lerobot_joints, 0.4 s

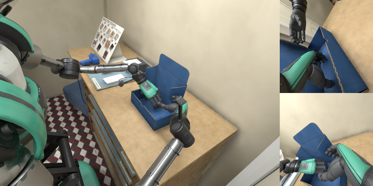R joints 25 29 -13 98 79 -47 32, 571 -96 946, 3 94 -34, 100 -3 0, 69, tips 15 4 124, 21 87 125, 4 90 125, -13 90 122, -27 90 109. L joints 51 22 -45 79 65 -61 -63, 592 38 818, 35 -1 -93, -6 100 -3, 71, tips 15 -4 124, 21 -89 125, 4 -90 125, -13 -90 122, -27 -88 109. Torso joints 241. Base. Camera 179 -435 1366, 45 65 -61, 85 -52 7
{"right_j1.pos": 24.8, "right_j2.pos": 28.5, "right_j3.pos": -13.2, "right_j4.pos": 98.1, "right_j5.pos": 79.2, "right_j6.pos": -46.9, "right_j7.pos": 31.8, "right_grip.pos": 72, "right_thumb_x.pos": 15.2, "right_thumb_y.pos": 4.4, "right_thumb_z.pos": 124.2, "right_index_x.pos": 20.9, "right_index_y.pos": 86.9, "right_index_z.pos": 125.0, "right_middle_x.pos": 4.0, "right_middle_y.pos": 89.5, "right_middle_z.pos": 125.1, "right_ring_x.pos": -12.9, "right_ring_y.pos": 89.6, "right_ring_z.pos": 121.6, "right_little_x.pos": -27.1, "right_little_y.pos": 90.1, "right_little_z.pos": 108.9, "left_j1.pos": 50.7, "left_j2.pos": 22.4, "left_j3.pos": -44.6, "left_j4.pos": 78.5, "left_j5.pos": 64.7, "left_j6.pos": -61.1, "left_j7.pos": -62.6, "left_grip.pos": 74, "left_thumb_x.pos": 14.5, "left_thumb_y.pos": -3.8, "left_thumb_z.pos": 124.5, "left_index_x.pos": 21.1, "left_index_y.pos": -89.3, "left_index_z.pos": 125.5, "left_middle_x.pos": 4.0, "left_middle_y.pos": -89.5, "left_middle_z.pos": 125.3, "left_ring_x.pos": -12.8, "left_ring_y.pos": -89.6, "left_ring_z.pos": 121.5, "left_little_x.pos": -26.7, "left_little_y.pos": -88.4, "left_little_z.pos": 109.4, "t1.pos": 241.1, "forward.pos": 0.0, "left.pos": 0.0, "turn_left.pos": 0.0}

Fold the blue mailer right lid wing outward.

{"right_j1.pos": 22.5, "right_j2.pos": 30.1, "right_j3.pos": -11.2, "right_j4.pos": 99.2, "right_j5.pos": 81.7, "right_j6.pos": -47.6, "right_j7.pos": 30.0, "right_grip.pos": 72, "right_thumb_x.pos": 14.9, "right_thumb_y.pos": 4.2, "right_thumb_z.pos": 123.9, "right_index_x.pos": 21.9, "right_index_y.pos": 88.2, "right_index_z.pos": 125.4, "right_middle_x.pos": 4.1, "right_middle_y.pos": 88.5, "right_middle_z.pos": 125.1, "right_ring_x.pos": -12.9, "right_ring_y.pos": 89.7, "right_ring_z.pos": 121.6, "right_little_x.pos": -27.5, "right_little_y.pos": 91.5, "right_little_z.pos": 108.3, "left_j1.pos": 50.1, "left_j2.pos": 21.6, "left_j3.pos": -44.8, "left_j4.pos": 76.0, "left_j5.pos": 65.4, "left_j6.pos": -60.2, "left_j7.pos": -64.4, "left_grip.pos": 58, "left_thumb_x.pos": 20.6, "left_thumb_y.pos": -9.4, "left_thumb_z.pos": 125.3, "left_index_x.pos": 22.3, "left_index_y.pos": -91.0, "left_index_z.pos": 125.5, "left_middle_x.pos": 4.1, "left_middle_y.pos": -89.1, "left_middle_z.pos": 125.3, "left_ring_x.pos": -12.8, "left_ring_y.pos": -89.2, "left_ring_z.pos": 121.5, "left_little_x.pos": -27.8, "left_little_y.pos": -92.1, "left_little_z.pos": 108.0, "t1.pos": 240.2, "forward.pos": 0.1, "left.pos": 0.0, "turn_left.pos": 0.0}
